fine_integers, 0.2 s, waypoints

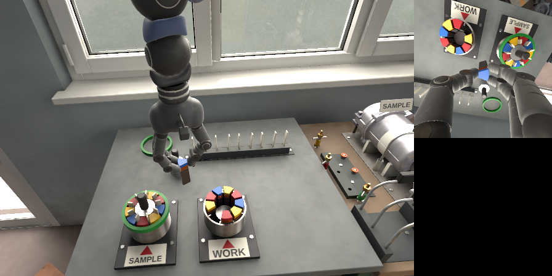R 675 -47 182, 1 0 -100, 32 95 0, 15, tips 0 -19 176, 15 19 178, -15 19 178. Base. Camera 281 110 593, 67 -39 -63, -53 -85 -4
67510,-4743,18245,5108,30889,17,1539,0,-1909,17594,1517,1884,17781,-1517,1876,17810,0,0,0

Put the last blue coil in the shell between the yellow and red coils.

62517,-5905,18341,-122,31442,-2,53,0,-508,17021,1517,789,17417,-1517,733,17419,-3,-4,-2
